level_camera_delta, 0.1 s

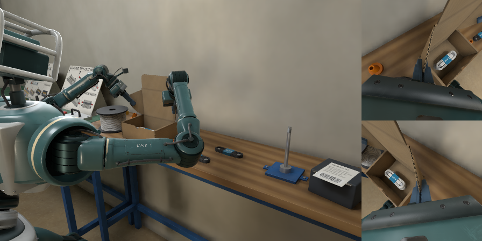R -34 318 1088, -10 75 65, 98 -2 18, 2. L -242 320 1257, 66 75 3, 3 2 -100, 2. Base. Camera 463, -1 32 95, 100 3 0

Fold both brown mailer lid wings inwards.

R492501499501518500498 L501500491499482499498 B500500500
